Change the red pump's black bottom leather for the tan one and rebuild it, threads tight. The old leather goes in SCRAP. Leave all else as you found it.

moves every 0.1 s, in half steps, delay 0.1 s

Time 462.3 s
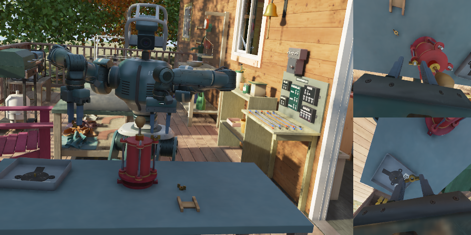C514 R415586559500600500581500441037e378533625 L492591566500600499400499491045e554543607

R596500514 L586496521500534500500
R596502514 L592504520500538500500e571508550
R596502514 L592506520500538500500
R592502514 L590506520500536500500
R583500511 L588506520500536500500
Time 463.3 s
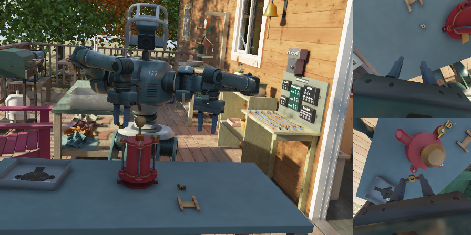C514 R454586565499600499581500441037e403532620 L537592577499600499414500551045e584550633

L504500502
hold
hold
R506512501 L493512495
R514522501 L485526487
R514528501 L474546476
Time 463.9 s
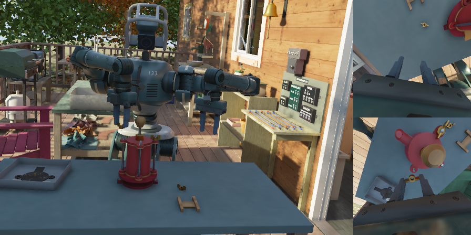C514 R454587565500600499581500441037e403533620 L538592577499600499415500552045e585551634

R510530501 L463564469
R506526501 L457576466
R502522500 L454578462e466508457
R500520500 L454578462
R500516500500508500500 L454578462
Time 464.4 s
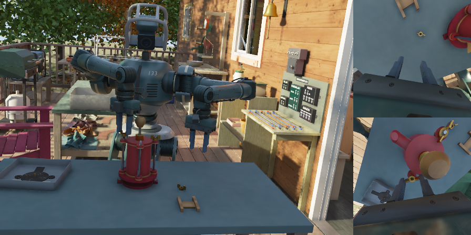C514 R457595565499600499581500441037e404536619 L528610568499600500415500552045e578554624

R500508500500544500500e504492502 L457578466
R500504500500584500500e508482505 L459570467
R500504500500602500500 L470552475
R500504500500598500500 L480532484
R502504500500562500500 L491514493
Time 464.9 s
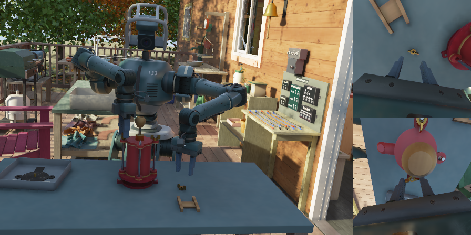C514 R457596565500600499540499409037e405534619 L517629559500600500415500552045e567560613

hold
hold
hold
R502504500500500500510 L502512500500502500503
R500504498500500500508 L502526500
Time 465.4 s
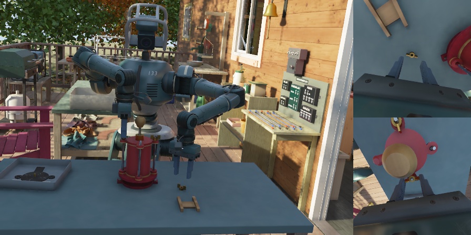C514 R457596565499600499514499401037e406533620 L516631558500600499415500552045e566560612

R494500499 L502540502500502500500
R488496499 L500546502
R480496498 L500538500
R476498500 L500526500
R477500510 L500512500
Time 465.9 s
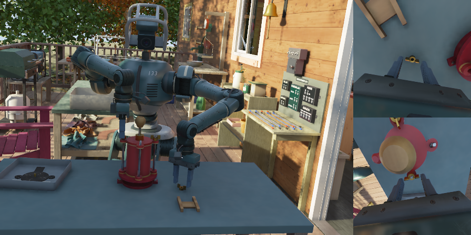C514 R454596565499600499514499401045e404533620 L516641558500600499415500553048e565565612

R479500518 L500502500500500500460
R484500525 L500500500500500500460
R489500533 L500500500500500500460
R504500540 L500500500500500500490
R520500542 L500500500500500500490
